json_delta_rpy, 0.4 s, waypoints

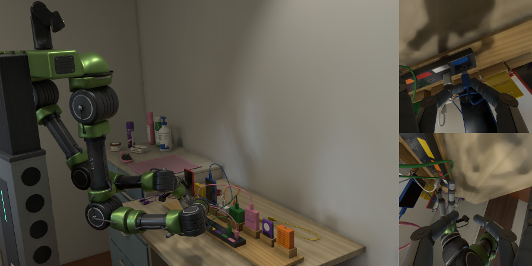R 329 -353 110, 28 85 -45, -90 7 -43, 66, tips 0 -21 146, 12 103 128, -12 21 146. L 458 -242 75, 60 -5 -80, 48 83 30, 55, tips 0 16 144, 12 -104 128, -12 -8 142. Base. Camera -608 -1476 748, 66 72 -23, 73 -68 -5

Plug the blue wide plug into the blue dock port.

{"right": {"position": {"x": 0.7, "y": -0.1, "z": -0.2}, "grip": 0.53, "thumb": {"thumb_x": 0.0, "thumb_y": 0.1, "thumb_z": 0.0}, "index": {"index_x": 0.0, "index_y": 0.2, "index_z": -0.2}, "middle": {"middle_x": 0.0, "middle_y": 0.0, "middle_z": -0.1}}, "left": {"position": {"x": 1.6, "y": -3.9, "z": -13.6}, "rotation": {"roll": -1.5, "pitch": 1.1, "yaw": 2.3}, "grip": 0.32, "thumb": {"thumb_x": 0.0, "thumb_y": -19.6, "thumb_z": -8.7}, "index": {"index_x": 0.0, "index_y": 0.4, "index_z": -0.1}, "middle": {"middle_x": 0.0, "middle_y": 19.7, "middle_z": -10.1}}}
